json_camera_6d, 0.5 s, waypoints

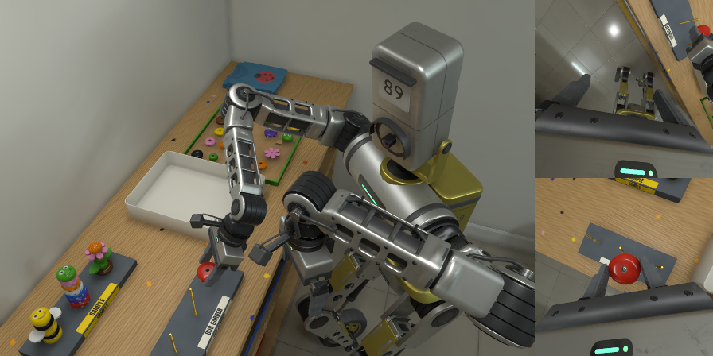R -139 215 1044, -48 72 50, -26 -67 70, 54. L 59 179 785, 0 73 69, -33 -65 69, 110. Base. Camera 1069, 1 -73 -69
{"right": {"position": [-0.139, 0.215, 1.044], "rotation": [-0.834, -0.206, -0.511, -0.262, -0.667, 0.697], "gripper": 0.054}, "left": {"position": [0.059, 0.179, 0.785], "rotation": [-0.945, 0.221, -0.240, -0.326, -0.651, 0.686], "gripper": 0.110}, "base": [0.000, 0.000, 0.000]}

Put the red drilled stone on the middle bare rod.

{"right": {"position": [-0.145, 0.234, 1.054], "rotation": [-0.838, -0.225, -0.497, -0.241, -0.665, 0.707], "gripper": 0.046}, "left": {"position": [0.059, 0.179, 0.786], "rotation": [-0.945, 0.221, -0.239, -0.326, -0.651, 0.686], "gripper": 0.110}, "base": [0.001, 0.000, -0.001]}
